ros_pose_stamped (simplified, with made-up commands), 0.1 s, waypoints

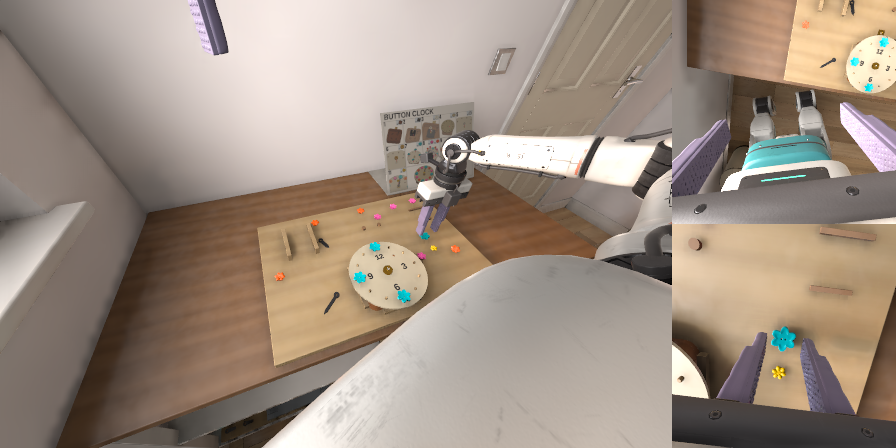R 351 -557 59, 0 0 -100, -33 -94 0, 40. L 340 -29 531, 0 0 -100, 0 -100 0, 128. Base. Camera 135 -49 542, 57 -43 -70, -60 -80 0
right_pose: {position: {x: 0.3509, y: -0.5575, z: 0.0587}, orientation: {x: -0.986, y: 0.169, z: -0.001, w: 0.000}}
right_gripper: {position: 0.0398}
left_pose: {position: {x: 0.3402, y: -0.0294, z: 0.5308}, orientation: {x: 1.000, y: 0.000, z: 0.000, w: 0.000}}
left_gripper: {position: 0.1280}
base: {forward: 0.0000, left: 0.0000, turn_left: 0.000}

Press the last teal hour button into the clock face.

right_pose: {position: {x: 0.3510, y: -0.5565, z: 0.0384}, orientation: {x: -0.985, y: 0.171, z: -0.002, w: -0.001}}
left_pose: {position: {x: 0.3402, y: -0.0295, z: 0.5308}, orientation: {x: 1.000, y: 0.000, z: 0.000, w: 0.000}}
base: {forward: -0.0002, left: 0.0000, turn_left: 0.000}
